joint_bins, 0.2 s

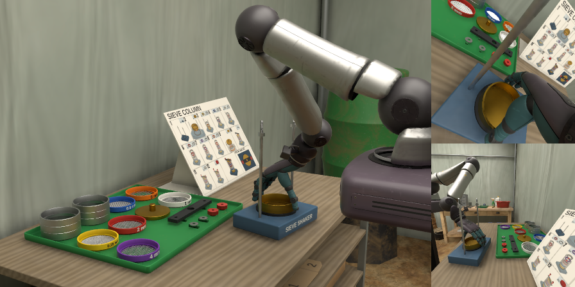R joints -2 65 -47 120 -50 -56 54, 427 -213 65, -2 1 -100, 98 -18 -2, 96, tips 16 -18 120, 21 111 121, 4 113 122, -13 113 119, -28 110 98. Torso joints 775. Base. Camera -113 1058 551, 48 -84 -23, -87 -50 0

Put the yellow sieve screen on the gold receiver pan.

149 111 152 128 126 147 108 255 128 128 128 128 128 128 128 128 128 128 128 128 128 127 128 128 128 128 128
